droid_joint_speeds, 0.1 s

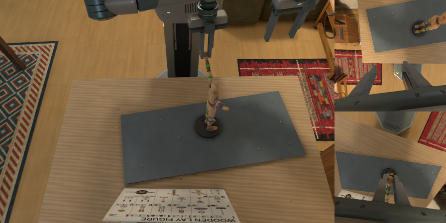R joints 117 6 -86 108 -73 89 93, 459 93 331, 18 3 -98, -17 99 0, 18. L joints 146 59 -114 114 -56 102 62, 444 353 407, 0 0 -100, 16 -99 0, 80. Torso joints 759. Base. Camera 1128 7 1089, -48 -6 -88, -3 100 -6

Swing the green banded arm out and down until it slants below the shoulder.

[-0.13, -0.03, -0.13, 0.13, -0.18, -0.13, 0.13, 1.00, 0.00, 0.00, 0.00, 0.00, 0.00, 0.00, 0.00, 0.38, 0.000, 0.000, 0.000, 0.00]
